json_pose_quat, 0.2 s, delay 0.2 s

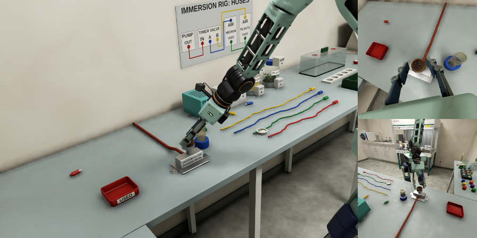R 588 -220 113, 61 -20 -77, -31 -95 0, 57. Base. Camera 528 673 607, 9 -90 -43, -99 -5 -10
{"arm": {"position": [0.588, -0.220, 0.113], "rotation": [0.053, 0.929, -0.149, 0.336], "gripper": 0.057}, "base": [0.000, 0.000, 0.000]}

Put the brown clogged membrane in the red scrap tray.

{"arm": {"position": [0.588, -0.220, 0.109], "rotation": [0.053, 0.928, -0.149, 0.336]}}
